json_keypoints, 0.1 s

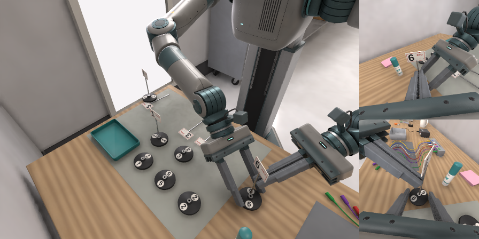R 655 343 19, 20 74 -64, 97 -26 0, 59. L 643 351 80, 77 -44 -47, -50 -87 0, 3. Camera 937 405 524, -48 -54 -69, -72 70 -4
{"right": {"points": [630.8, 254.6, 96.4, 616.8, 353.4, 19.0, 693.0, 332.8, 19.2]}, "left": {"points": [550.9, 404.0, 136.2, 637.3, 341.4, 80.1, 648.6, 361.1, 80.1]}}

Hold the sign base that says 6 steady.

{"right": {"points": [630.8, 254.4, 95.3, 621.8, 351.7, 17.6, 688.4, 333.5, 17.8]}, "left": {"points": [551.8, 407.5, 133.7, 638.8, 346.1, 77.6, 648.8, 363.4, 77.6]}}
